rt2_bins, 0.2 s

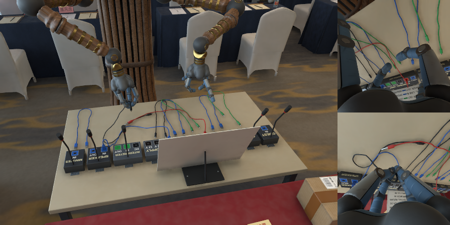R 576 -46 144, 16 17 -97, 41 89 22, 3, tips 0 -3 178, 10 3 183, 5 20 175, -11 3 179. L 530 359 162, 0 0 -100, -35 94 0, 24, tips 0 22 163, 140 0 163, 0 -22 163, -146 0 157. Base. Camera 1773 -47 965, -79 15 -60, 19 98 0

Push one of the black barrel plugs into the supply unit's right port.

0 101 108 115 123 120 152 255 128 128 128 128 128 128 128 128 128 128 128 128 128 128 128 128 128 128 223 128 128 128 128 128 128 128 128 128 128 128 128 128 128 128
